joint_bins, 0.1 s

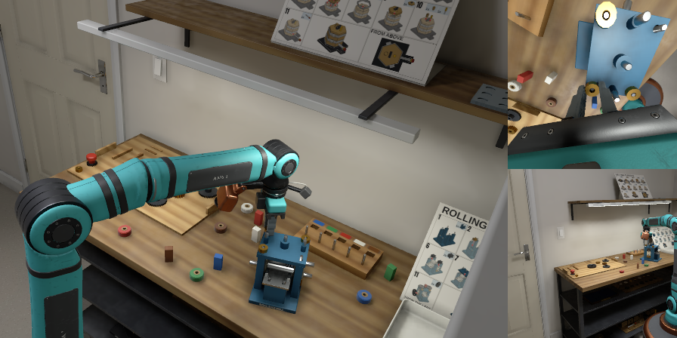R joints 15 -1 98 0 83 -154, 629 -156 168, 0 0 -100, -65 -76 0, 24. Base. Camera -253 -735 1014, 68 51 -53, 64 -77 9

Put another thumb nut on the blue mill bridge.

128 128 128 128 128 170 0 128 128 128
